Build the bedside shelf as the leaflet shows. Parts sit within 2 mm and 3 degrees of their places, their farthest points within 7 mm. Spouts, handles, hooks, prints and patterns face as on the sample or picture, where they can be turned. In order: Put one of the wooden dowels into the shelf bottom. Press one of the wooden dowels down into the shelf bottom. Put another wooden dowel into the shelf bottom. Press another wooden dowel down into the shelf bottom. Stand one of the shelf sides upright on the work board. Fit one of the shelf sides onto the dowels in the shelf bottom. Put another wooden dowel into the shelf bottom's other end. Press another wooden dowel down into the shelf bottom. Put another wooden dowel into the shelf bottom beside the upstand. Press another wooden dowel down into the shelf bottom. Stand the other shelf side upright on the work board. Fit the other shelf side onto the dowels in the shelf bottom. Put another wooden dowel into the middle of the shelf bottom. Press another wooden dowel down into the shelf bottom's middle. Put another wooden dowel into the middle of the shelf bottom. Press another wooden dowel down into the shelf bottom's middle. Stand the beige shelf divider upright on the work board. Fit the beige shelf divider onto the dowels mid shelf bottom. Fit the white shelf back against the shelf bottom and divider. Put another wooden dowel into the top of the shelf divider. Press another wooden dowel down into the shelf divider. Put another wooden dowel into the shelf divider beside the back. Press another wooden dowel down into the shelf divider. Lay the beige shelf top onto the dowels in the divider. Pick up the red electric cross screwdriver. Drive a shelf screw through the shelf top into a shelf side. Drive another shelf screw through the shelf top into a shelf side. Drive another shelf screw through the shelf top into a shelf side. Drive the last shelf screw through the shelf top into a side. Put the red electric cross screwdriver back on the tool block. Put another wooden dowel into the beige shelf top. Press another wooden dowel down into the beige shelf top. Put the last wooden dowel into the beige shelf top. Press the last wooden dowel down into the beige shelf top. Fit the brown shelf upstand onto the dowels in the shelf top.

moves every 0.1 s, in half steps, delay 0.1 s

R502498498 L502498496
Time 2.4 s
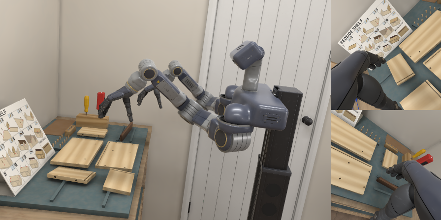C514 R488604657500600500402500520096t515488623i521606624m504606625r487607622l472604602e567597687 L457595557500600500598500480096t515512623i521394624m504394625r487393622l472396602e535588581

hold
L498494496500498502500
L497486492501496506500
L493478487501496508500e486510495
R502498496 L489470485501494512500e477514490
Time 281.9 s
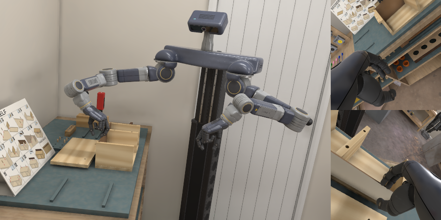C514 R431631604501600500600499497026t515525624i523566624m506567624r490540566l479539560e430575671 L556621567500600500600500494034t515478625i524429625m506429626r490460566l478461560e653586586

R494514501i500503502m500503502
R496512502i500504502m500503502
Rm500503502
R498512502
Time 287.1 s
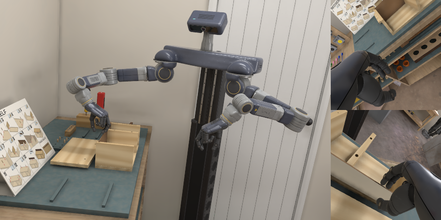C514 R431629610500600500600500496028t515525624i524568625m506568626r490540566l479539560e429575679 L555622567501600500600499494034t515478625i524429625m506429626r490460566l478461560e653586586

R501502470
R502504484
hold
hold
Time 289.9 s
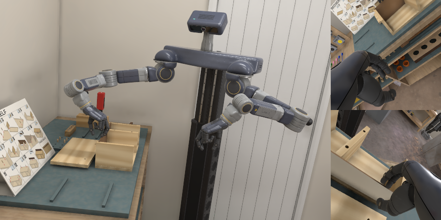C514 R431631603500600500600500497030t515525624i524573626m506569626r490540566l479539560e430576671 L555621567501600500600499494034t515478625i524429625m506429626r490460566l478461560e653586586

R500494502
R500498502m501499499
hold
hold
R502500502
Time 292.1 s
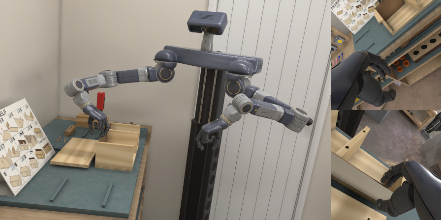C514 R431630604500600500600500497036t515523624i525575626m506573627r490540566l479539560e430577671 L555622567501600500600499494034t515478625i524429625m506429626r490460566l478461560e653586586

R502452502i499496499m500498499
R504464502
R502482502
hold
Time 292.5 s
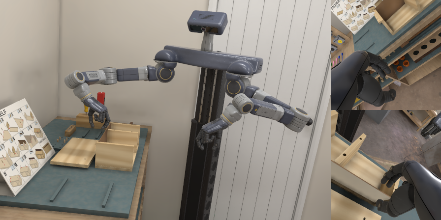C514 R431621604500600500600500497034t515522624i524572625m506572626r490540566l479539560e429573672 L555621567501600500600499494034t515478625i524429625m506429626r490460566l478461560e653586586

hold
hold
hold
hold
R502498502 B498499495
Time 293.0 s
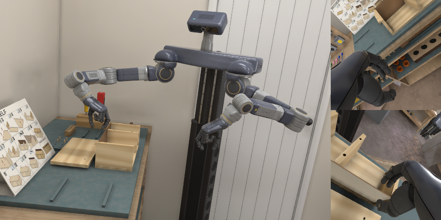C514 R431621604500600500600500497034t515522624i524571625m506572626r490540566l479539560e429573672 L555621567501600500600499494034t515478625i524429625m506429626r490460566l478461560e653586586

B492495481
B484490463
B478487452
B478487453
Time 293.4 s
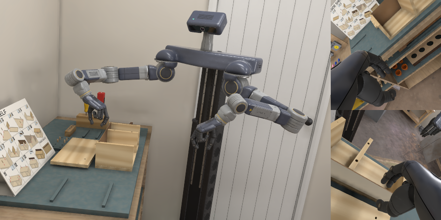C514 R427621618500600500599500489034t515522624i524571625m506572626r490540566l479539560e430573683 L548622572500600500599500486034t515478625i524429625m506429626r490460566l478461560e648586585

B484490465
B493495482
B496496487
B492492475
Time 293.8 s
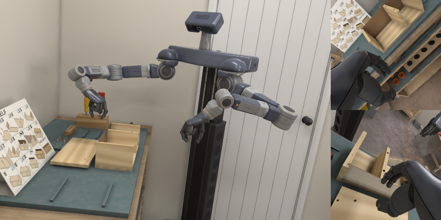C514 R423620640500600499598500480034t515522624i524571625m506572626r490540566l479539560e433573705 L540621583501600499597499477034t515478625i524429625m506429626r490460566l478461560e639586584

B486485458
B483482451
B484482456
B489488471
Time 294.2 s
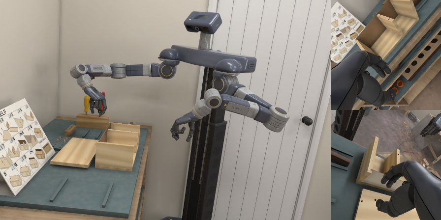C514 R419621664500600500595500469034t515522624i524571625m506572626r490540566l479539560e436573726 L528621593500600500594499465034t515478625i524429625m506429626r490460566l478461560e628586583

hold
hold
hold
hold
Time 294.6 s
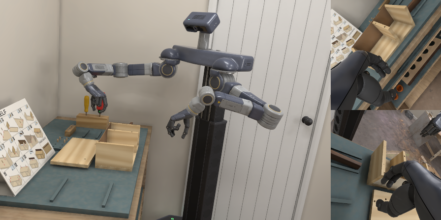C514 R418621670500600500594500466034t515522624i524571625m506572626r490540566l479539560e438573736 L525622596500600500593499462034t515478625i524429625m506429626r490460566l478461560e623586584

hold
hold
hold
hold
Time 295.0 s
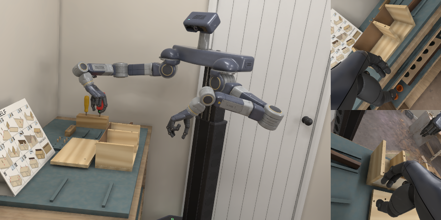C514 R418621671500600500594500465034t515522624i524571625m506572626r490540566l479539560e438573736 L525621597500600499593499462034t515478625i524429625m506429626r490460566l478461560e623586584

hold
hold
R500500500500504500500t500504500i500496500m501494500
R496504500500510500500
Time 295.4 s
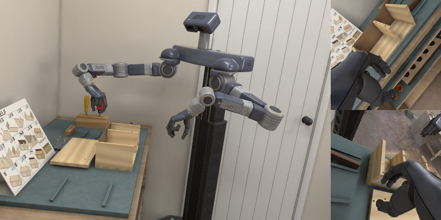C514 R418621670500600500594500465034t515522624i524571625m506571626r490540566l479539560e438573736 L525622596500600500593499462034t515478625i524429625m506429626r490460566l478461560e623586584

R490508497500518500500t500504500i500496500m500494500
R485512490500524500500t500504500i500496500
R481518486500532500500t501505499i500498500m500497499
R478520484500536500500t502516495i499492498m500491496r500500498l500500498
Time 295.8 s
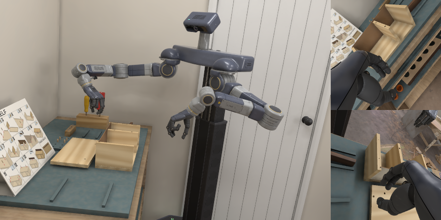C514 R415623669500600500587500451023t515527624i524566625m506565626r490540566l479539560e438575736 L525621597500600499593499462034t515478625i524429625m506429626r490460566l478461560e623586584

R475520485500538502500t500503499i500498500m500498499r499500500l500500499e503510506
R477520486500538502500t501510498i499495499m500496499r500500498l500500498e503510506
R477518486498538500500t499495502i500502501m500503502r500500501l500500501e505514507
R478518484498538500500t499494502m500504501e505512507
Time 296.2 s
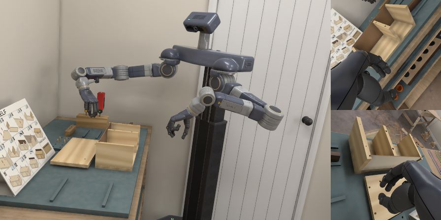C514 R410628665500600500570500429008t516537622i523561624m506560624r490540565l479539558e439577737 L525621597500600500593499462034t515478625i524429625m506429626r490460566l478461560e623586584

R478520484500538502500i501503501m500505501
R478520484500538502500
R477520486500538500500
R477518486500538500500
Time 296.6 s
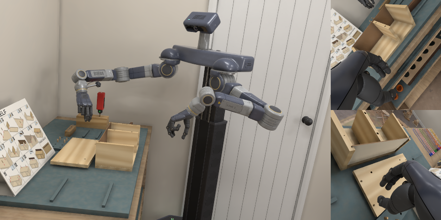C514 R404632661500600500546500411019t515530624i524564625m506564625r490540566l479539559e440580739 L525622597500600500593499462034t515478625i524429625m506429626r490460566l478461560e623586584

R478520484500538502500
R478520484500536502500e504508502
R478520484500536500500e502502500
R478518484500538500500e502504500
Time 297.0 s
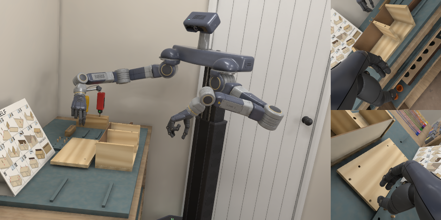C514 R399637657500600501520501402019t515530624i524564625m506565625r490540566l479539559e441583739 L525621597500600500593499462034t515478625i524429625m506429626r490460566l478461560e623586584

R478520484500538502500e502506500
R478520484498538502500e500504498
R478518484498538500500
R478518484500538500500
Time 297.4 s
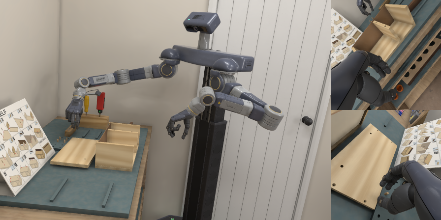C514 R393642654500600500491500400019t515530624i524564625m506565625r490540566l479539559e442584739 L525621597500600500593499462034t515478625i524429625m506429626r490460566l478461560e623586584

R477520486500538502500
R477520486500538502500
R478518484500538500500
R476518483500538500500
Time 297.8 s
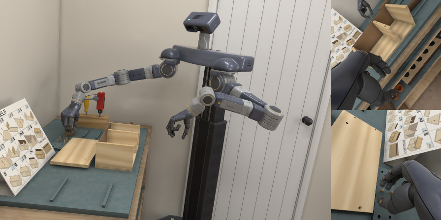C514 R388646650500600500463500407019t515530624i524564625m506565625r490540566l479539559e441584737 L525622597500600500593499462034t515478625i524429625m506429626r490460566l478461560e623586584

R477520486500536502500e490488475
R479522486500534502500
R483522488500528500500
R491522491500520500500
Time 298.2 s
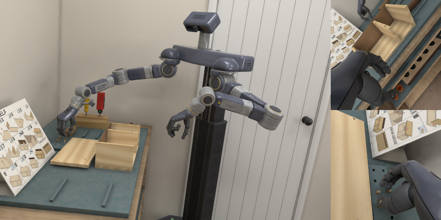C514 R383651646500600500440500420019t515530624i524564625m506565625r490540566l479539559e439582732 L525622597500600500593499462034t515478625i524429625m506429626r490460566l478461560e623586584

R494518497500512500500
R498512500
hold
hold
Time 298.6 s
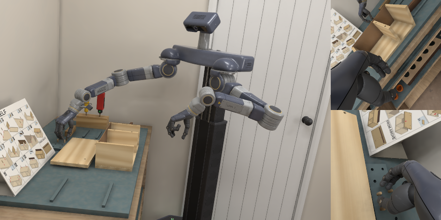C514 R381655645500600500434500425019t515530624i524564625m506565625r490540566l479539559e439583729 L525622596500600500593499462034t515478625i524429625m506429626r490460566l478461560e623586584

hold
R504510502500502500500t500505500i500495500m500496500
R504520504
R504520504t500505500i500495500m500496500
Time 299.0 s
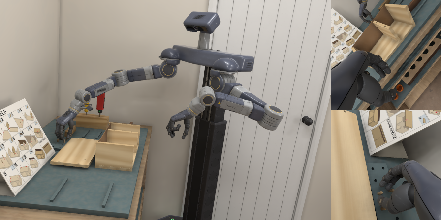C514 R382656645500600500434500425015t515532624i524562626m506563625r490540566l479539559e439584729 L525622597500600500593499462034t515478625i524429625m506429626r490460566l478461560e623586584

R502512504500500502500t500504500i500494500m500495500
R502506502t500504500i500495500
Rt500504500i500494500m500495500
Rt500504500i500494500m500495500
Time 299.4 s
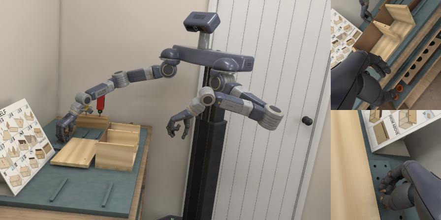C514 R382659646500600500434500425004t515537624i524555626m506557625r490540566l479539559e440586729 L525622597500600500593499462034t515478625i524429625m506429626r490460566l478461560e623586584

R502498502t500504500m500495500
Rt500501500i499498499m500499500
Rt500502499i499499499m500500499r500500499l500500499
Rt500501499
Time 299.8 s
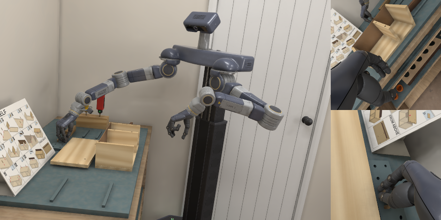C514 R382659646500600500433500425000t515538625i524550626m506555626r490540566l479539559e440586729 L525622597500600500593499462034t515478625i524429625m506429626r490460566l478461560e623586584

Ri501502500r500500498l500500498
hold
hold
Rt500502499
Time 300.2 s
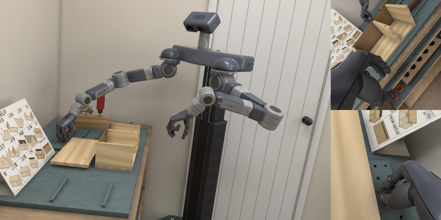C514 R382659646500600500434500425000t515538624i523548625m507556625r490540564l478539558e440586729 L525622596500600500593499462034t515478625i524429625m506429626r490460566l478461560e623586584

Rm500498499
R502498502
hold
hold
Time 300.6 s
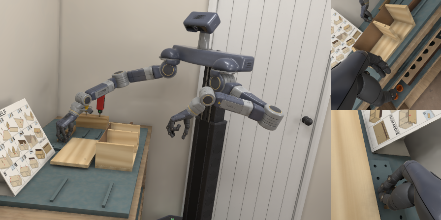C514 R382659646500600500434500425000t515538624i523548625m507556625r490540564l478539557e440586729 L525622596500600500593499462034t515478625i524429625m506429626r490460566l478461560e623586584

R502496502
R502492502
R502484502
R502474502e494482503
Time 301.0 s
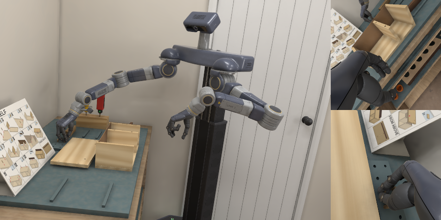C514 R382658646500600500434500425000t515538624i523548625m507556625r490540564l478539557e440585729 L525622596500600500593499462034t515478625i524429625m506429626r490460566l478461560e623586584

R506460501500498500500e493474507
R514450499500496500500e495472514
R534438497500488500500e497468526
R555432495500482500500
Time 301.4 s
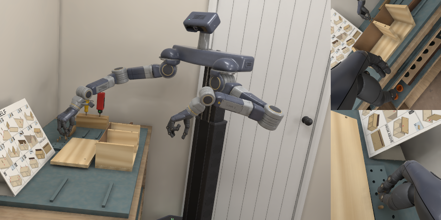C514 R384649646500600500435500424000t515538624i523548625m507556625r490540564l478539557e439580731 L525622597500600500593499462034t515478625i524429625m506429626r490460566l478461560e623586584

R569426493500476500500
R579426490500474498500
R584430488500472498500e502466524
R586438489500470500500e502470520
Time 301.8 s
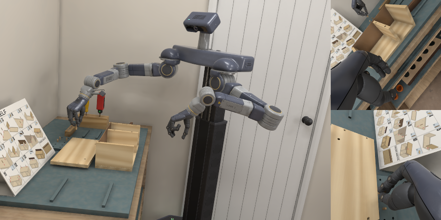C514 R399634644500600500450500413000t515538624i523548625m507556625r490540564l478539557e439574739 L525621597500600500593499462034t515478625i524429625m506429626r490460566l478461560e623586584

R594456487500466500500e503484514
R602474488500464498500e503496510
R606488489500464498500e502500504
R608496487500464498500e500502500
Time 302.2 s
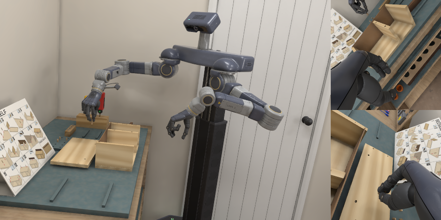C514 R420625641499600500474500404000t515538624i523548625m507556625r490540564l478539557e440569743 L525622597500600500593499462034t515478625i524429625m506429626r490460566l478461560e623586584

R608500487500462498500e499506494
R610500485500462500500e497508490
R610500487500462500500e494504479
R608500487500462498500e492506475
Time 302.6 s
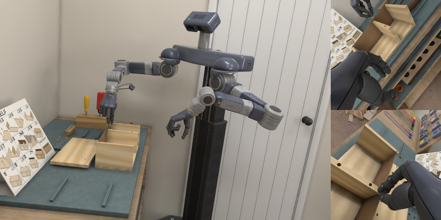C514 R443625638499600500502500400000t515538624i523548625m507556625r490540564l478539557e440570742 L525621597500600500593499462034t515478625i524429625m506429626r490460566l478461560e623586584

R604498486500464498500e491506469
R598498488498466500500e491504467
R573500493498476500500
R545498496500486498500
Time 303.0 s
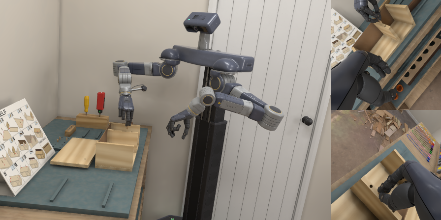C514 R465625635499600500528500404000t515538624i523548625m507556625r490540564l478539557e438570736 L525622596500600500593499462034t515478625i524429625m506429626r490460566l478461560e623587584

R522498498500492498500
hold
R500500502
hold
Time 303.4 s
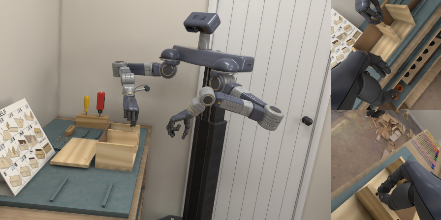C514 R469625635500600500533500405000t515538624i523548625m507556625r490540564l478539557e437571734 L525622596500600500593499462034t515478625i524429625m506429626r490460566l478461560e623587584

hold
R502502502
R502506502500500502500
R500510500
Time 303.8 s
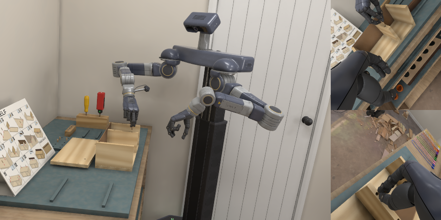C514 R469626635500600500532500405000t515538624i523548625m507556625r490540564l478539557e437571734 L525622596500600500593499462034t515478625i524429625m506429626r490460566l478461560e623587584

R500512500502500502500
R502512502
R502512502
R500508502
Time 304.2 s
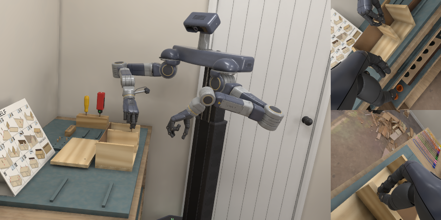C514 R469629635499600501533501405000t515538624i523548625m507556625r490540564l478539557e437572733 L525622596500600500593499462034t515478625i524429625m506429626r490460566l478461560e623587584

R500506502
hold
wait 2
Rt500501500i500502501m500499500
Rt500499500i500501500m500499500
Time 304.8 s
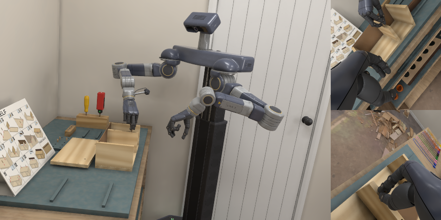C514 R469630634499600500532501405000t515539624i523548625m507556625r490540564l478539557e437573733 L525622596500600500593499462034t515478625i524429625m506429626r490460566l478461560e623587584

Rt500498500m500502500
Rt500497500i500503501m500503500
Rt500496500i500504501m500504500
Rt500492500i501512500m500508500r500500501l500500501
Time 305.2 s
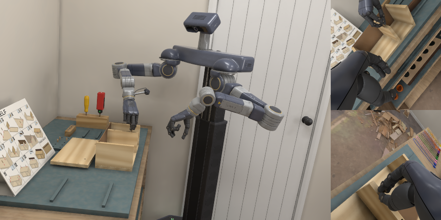C514 R469630635499600501532501405001t514537624i523550625m507557625r490540564l478539557e437573733 L525622596500600500593499462034t515478625i524429625m506429626r490460566l478461560e623587584

Rt500494500i501516499m500507500
Ri500519498m500504500r500500502l500500502
R502498502i500509499l501500501
Ri499500500
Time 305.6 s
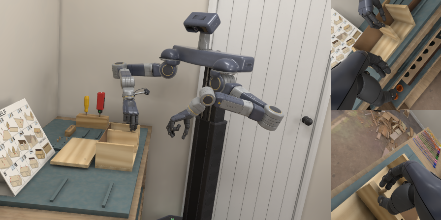C514 R469630635499600501532501405020t514530624i524565625m507565625r490540565l478539559e437573733 L525622596500600500593499462034t515478625i524429625m506429626r490460566l478461560e623587584

Ri500495500
Ri500496500
R502498502
R502496502
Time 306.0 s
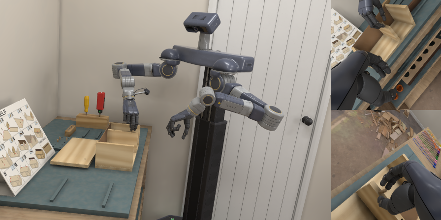C514 R469630635499600501532501405020t514530624i524565625m507565625r490540566l479539559e437573733 L525622596500600500593499462034t515478625i524429625m506429626r490460566l478461560e623587584

R502490502
R500480502
R495474506
R489478511498500500500
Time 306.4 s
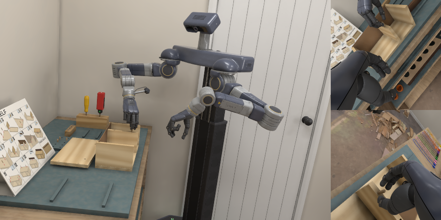C514 R469627635499600501532501405019t514530624i524564625m507565625r490540566l479539559e437572733 L525622596500600500593499462034t515478625i524429625m506429626r490460566l478461560e623587584

R486486515498500498500e504494519
R486494515
R491500511
hold
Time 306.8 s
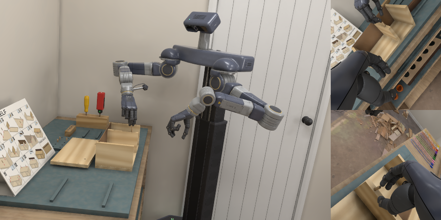C514 R466624637500600500532500405019t514530624i524564625m507565625r490540566l479539559e438570737 L525621597500600500593499462034t515478625i524429625m506429626r490460566l478461560e623586584

hold
hold
R502504500
R502516500
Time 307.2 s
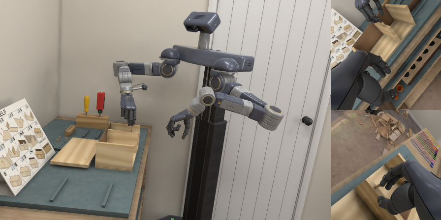C514 R465625637500600500532500405019t514530624i524564625m507565625r490540566l479539559e438571737 L525622596500600500593499462034t515478625i524429625m506429626r490460566l478461560e623586584

R502526500
R502532502
R502532502i500501501
R500528504
